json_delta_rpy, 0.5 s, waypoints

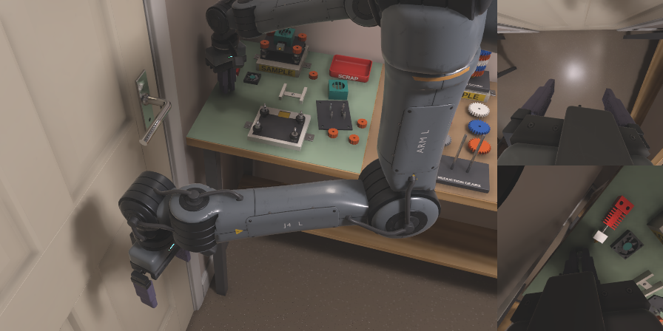R 544 -204 17, 0 0 -100, -48 -88 0, 12. L 330 380 71, 0 0 -100, 0 -100 0, 94. Base. Camera -23 729 852, 33 -61 -72, -88 -47 0

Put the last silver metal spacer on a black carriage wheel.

{"right": {"position": {"x": -8.1, "y": 2.9, "z": 27.3}, "grip": 0.00}}
